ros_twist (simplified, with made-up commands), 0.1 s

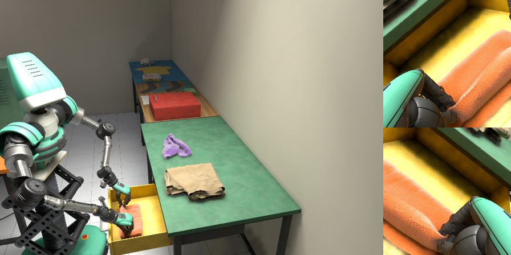R 492 -208 701, -2 14 -99, 89 44 5, 0, tips 14 34 124, 22 50 125, 2 47 125, -13 47 122, -28 49 109. L 431 -26 701, -2 -13 -99, -100 -7 3, 0, tips 15 -36 125, 22 -52 126, 4 -49 126, -13 -47 122, -28 -49 109. Base. Camera 875 -1353 1841, -4 90 -43, 100 5 1

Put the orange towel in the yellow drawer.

right_twist: {linear: {x: -0.001, y: 0.003, z: 0.008}, angular: {x: 0.04, y: -0.09, z: 0.00}}
right_gripper: {position: 0.000}
right_thumb: {thumb_x: 0.000, thumb_y: 0.000, thumb_z: 0.000}
right_index: {index_x: 0.000, index_y: 0.000, index_z: 0.000}
right_middle: {middle_x: 0.000, middle_y: 0.000, middle_z: 0.000}
right_ring: {ring_x: 0.000, ring_y: 0.000, ring_z: 0.000}
right_little: {little_x: 0.000, little_y: 0.000, little_z: 0.000}
left_twist: {linear: {x: -0.003, y: 0.002, z: 0.008}, angular: {x: 0.01, y: -0.06, z: 0.00}}
left_gripper: {position: 0.000}
left_thumb: {thumb_x: 0.000, thumb_y: 0.000, thumb_z: 0.000}
left_index: {index_x: 0.000, index_y: 0.000, index_z: 0.000}
left_middle: {middle_x: 0.000, middle_y: 0.000, middle_z: 0.000}
left_ring: {ring_x: 0.000, ring_y: 0.000, ring_z: 0.000}
left_little: {little_x: 0.000, little_y: 0.000, little_z: 0.000}
cmd_vel: {linear: {x: 0.000, y: 0.000}, angular: {z: 0.00}}
